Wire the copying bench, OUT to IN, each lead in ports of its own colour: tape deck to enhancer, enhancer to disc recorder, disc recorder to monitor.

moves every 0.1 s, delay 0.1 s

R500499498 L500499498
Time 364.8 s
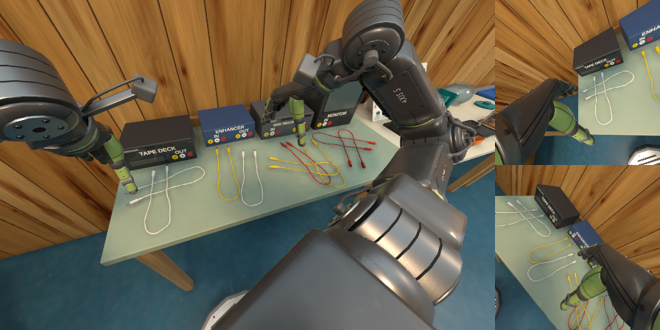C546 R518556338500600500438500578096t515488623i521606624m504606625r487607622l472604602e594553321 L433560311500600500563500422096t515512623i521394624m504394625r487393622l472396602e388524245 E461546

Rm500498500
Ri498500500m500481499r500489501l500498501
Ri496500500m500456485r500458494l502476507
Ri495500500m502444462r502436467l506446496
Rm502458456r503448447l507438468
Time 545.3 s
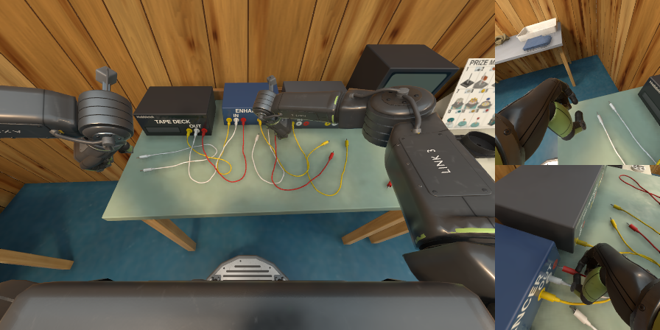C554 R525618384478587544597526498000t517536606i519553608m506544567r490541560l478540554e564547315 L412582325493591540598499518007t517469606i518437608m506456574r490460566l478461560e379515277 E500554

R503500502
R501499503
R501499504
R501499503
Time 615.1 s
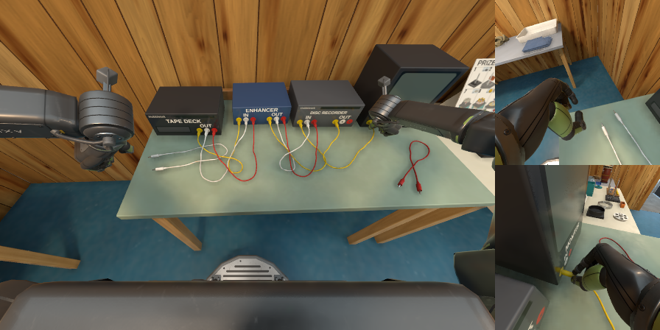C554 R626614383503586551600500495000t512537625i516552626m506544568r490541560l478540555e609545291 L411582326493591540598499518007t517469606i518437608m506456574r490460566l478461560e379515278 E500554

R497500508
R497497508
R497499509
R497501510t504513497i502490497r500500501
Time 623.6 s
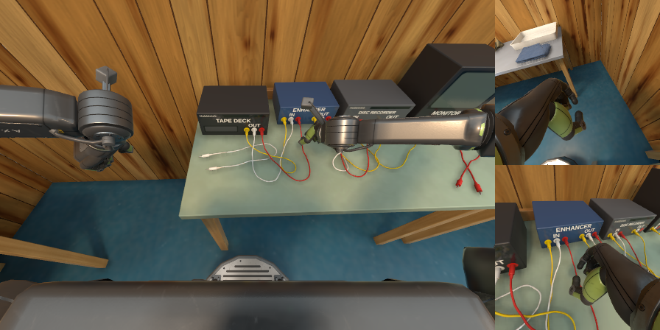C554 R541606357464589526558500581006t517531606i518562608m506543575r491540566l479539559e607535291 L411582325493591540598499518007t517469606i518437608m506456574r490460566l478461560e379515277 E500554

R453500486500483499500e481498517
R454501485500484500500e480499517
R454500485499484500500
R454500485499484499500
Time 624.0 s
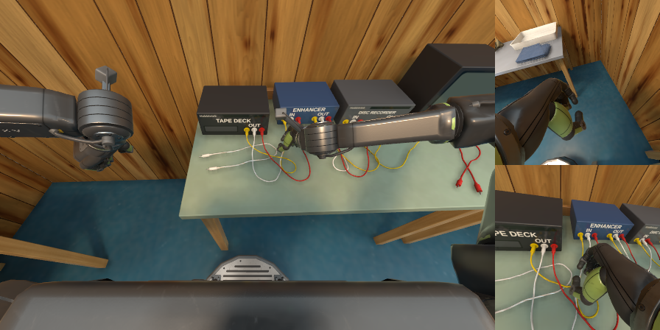C554 R520606351459590516536500593006t517531606i518562608m506543575r491540566l479539559e598534299 L411582325493591540598499518007t517469606i518437608m506456574r490460566l478461560e379515277 E500554

R454500485500484499500
R453500485500483500500
R454500485500483499500e470497516
R454500486500484499500e468496515
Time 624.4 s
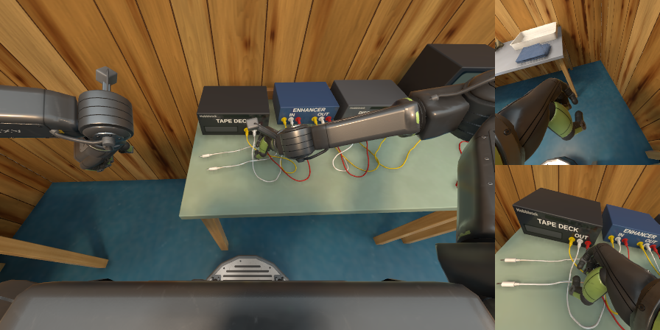C554 R499607344458591505511500599006t517531606i518562608m506543575r491540566l479539559e586534306 L411582325493591540598499518007t517469606i518437608m506456574r490460566l478461560e379515277 E500554

R454500486500484500500e469497513
R456502485500484500500
R460504487500486499500
R473511491500491499500
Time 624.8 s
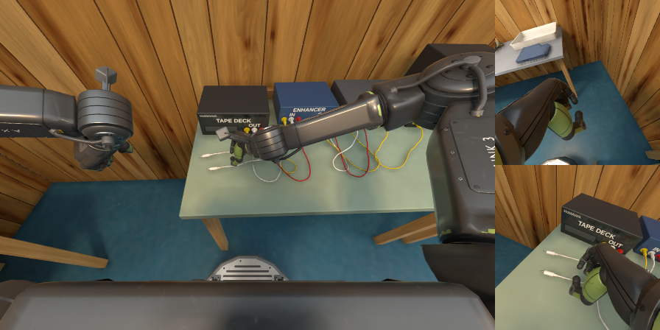C554 R480609338460591495487500599006t517531606i518562608m506543575r491540566l479539559e572533312 L412582325493591540598499518007t517469606i518437608m506456574r490460566l478461560e379515277 E500554

R486515495500495500500
R496510497
hold
hold
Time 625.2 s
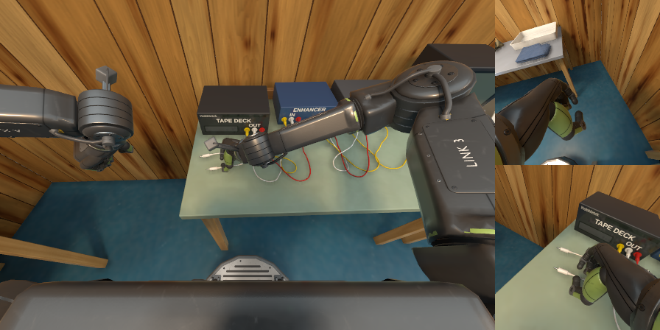C554 R476613337460591493483500599006t517531606i518562608m506543575r491540566l479539559e569537313 L412582325493591540598499518007t517469606i518437608m506456574r490460566l478461560e379515277 E500554

hold
hold
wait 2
R503499500
hold
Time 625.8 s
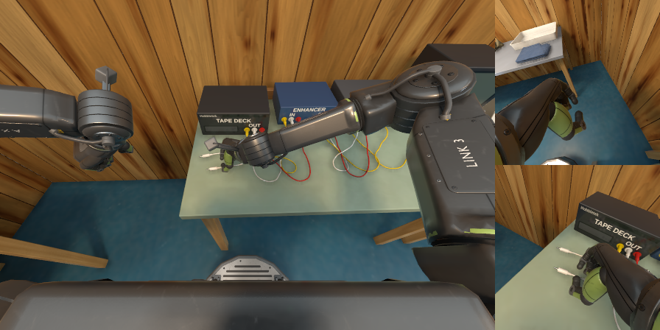C554 R476613337460591493483500599006t517531606i518562608m506543575r491540566l479539559e569537313 L412582325493591540598499518007t517469606i518437608m506456574r490460566l478461560e379515277 E500554

hold
hold
R496507500
R493516502
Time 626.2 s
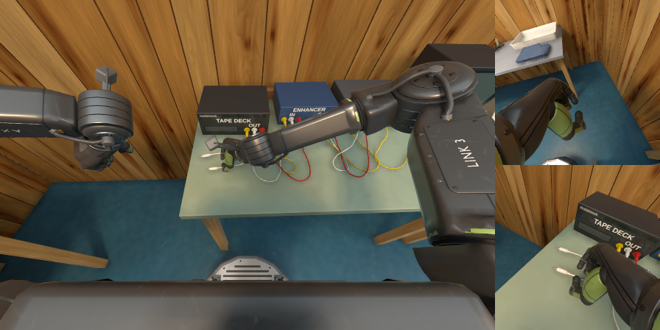C554 R475614338460591493483500599006t517531606i518562608m506543575r491540566l479539559e568538313 L412582325493591540598499518007t517469606i518437608m506456574r490460566l478461560e379515277 E500554

R492520502501501500500
R493518502
R496515501
R500511500
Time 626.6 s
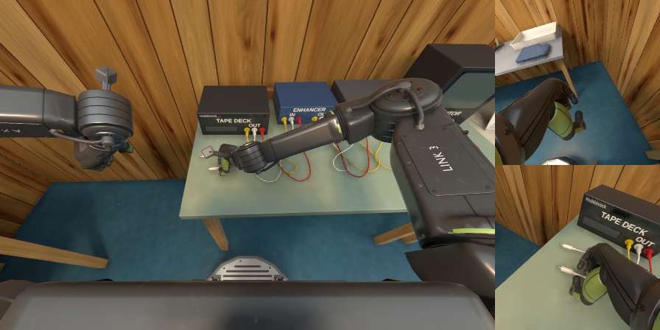C554 R472623339460592494484500599006t517531606i518562608m506543575r491540566l479539559e565545315 L412582325493591540598499518007t517469606i518437608m506456574r490460566l478461560e379515277 E500554

R501505499
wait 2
Rt500499501
hold
Rt500499502i500501501
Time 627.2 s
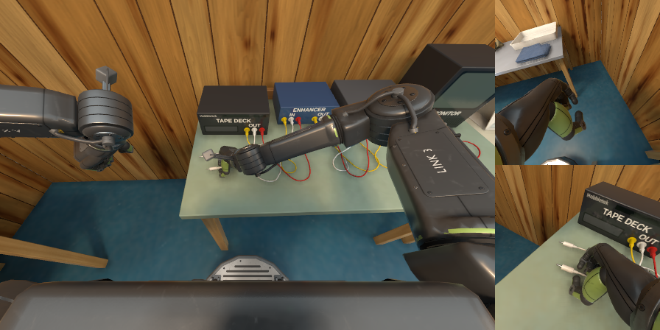C554 R472624339460591494484499599006t518532606i518563608m506543575r491540566l479539559e564547315 L412582325493591540598499518007t517469606i518437608m506456574r490460566l478461560e379515277 E500554

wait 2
R499501499t500504501i500495500
R498501498
R498501498t500504500i501495500e499506500
Ri501495500
Rt500501500i501495500
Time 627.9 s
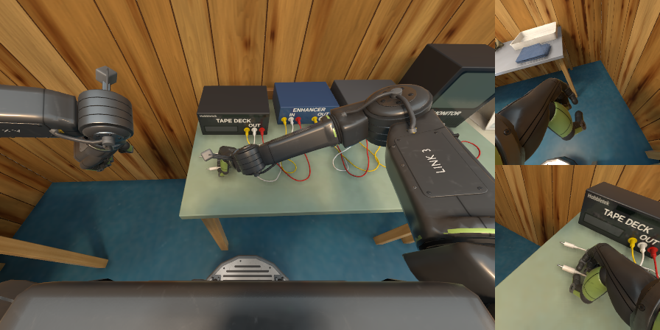C554 R472624339460591494484500599000t518536606i519558608m506543575r491540566l479539559e564548315 L412582325493591540598499518007t517469606i518437608m506456574r490460566l478461560e379515277 E500554

Rt499496500i500495500
Rt500498500i499500500
Rt500501499i500499498m500500499r500501499
Rt500505498i501497497m500500497r500500497l500500497
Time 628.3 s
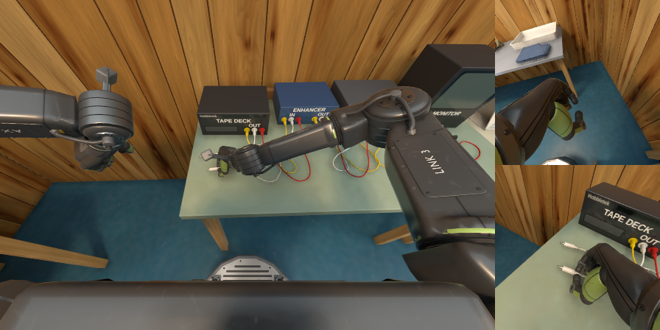C554 R471624339460591494484499599000t518534606i519554608m506543575r491540566l479539559e564548315 L412582325493591540598499518007t517469606i518437608m506456574r490460566l478461560e379515277 E500554

Rl501500497
R501496499t500504499i501496499m500500497r500500497
R501491499m500500497r500500497l501501498e505501499
R501486499t500502500i500498500m500500497l500500498e505497499 Le500500500
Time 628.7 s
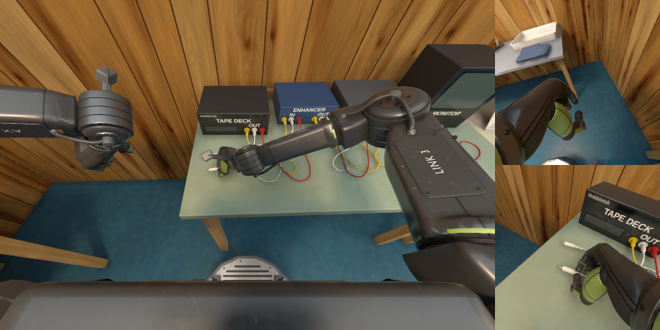C554 R472623339460592494484500599000t518536605i520553607m506543571r491540562l479539556e565548315 L412582325493591540598499518007t517469606i518437608m506456574r490460566l478461560e379514278 E500554

R501486499m500500497r499501497l500500498
R501490499m500500497r499501499l500501499
Rm500501499
Rr500501500
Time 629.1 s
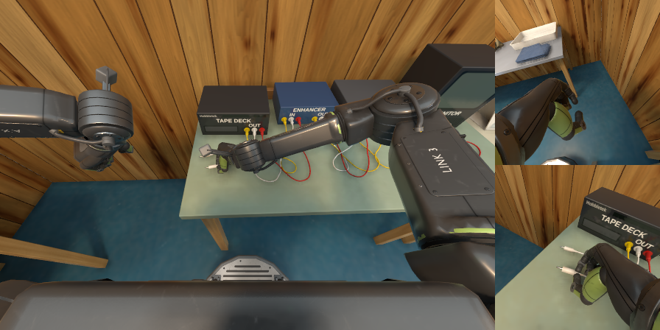C554 R472619339460592494484499599000t518536606i519553608m506544567r490541560l479540554e566545314 L412582325493591540598499518007t517469606i518437608m506456574r490460566l478461560e379515277 E500554

hold
R501498499t500503499i500497499
R501488499m500500499
R501475499i500496498m500500498r500501499l500500499
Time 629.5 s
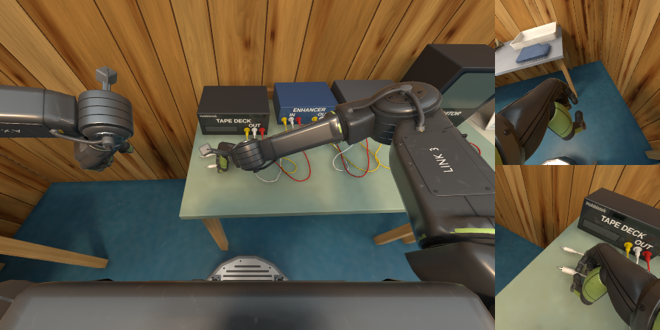C554 R472617339460591494484500599000t517536606i519553608m506544567r490541560l479541554e566544314 L412582325493591540598499518007t517469606i518437608m506456574r490460566l478461560e379515277 E500554

R502464498500501500500t501504498i501496498r500501498
R502456496499503500500m500500498l500500498
R502450495499504501500
R503448495500504500500e504463492
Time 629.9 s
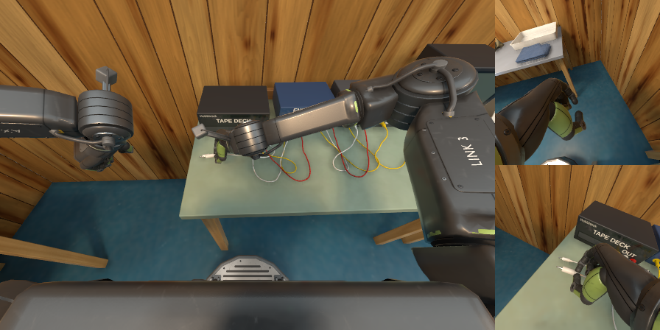C554 R472599338459591495488500599000t518536606i519553608m506544565r490542558l478541552e568532313 L412582325493591540598499518007t517469606i518437608m506456574r490460566l478461560e379515277 E500554

R504448494500504500500e503463490
R504448494500504500500e504467489
R505447494500504500500e505468487
R506447494500505500500r500500499e505469486
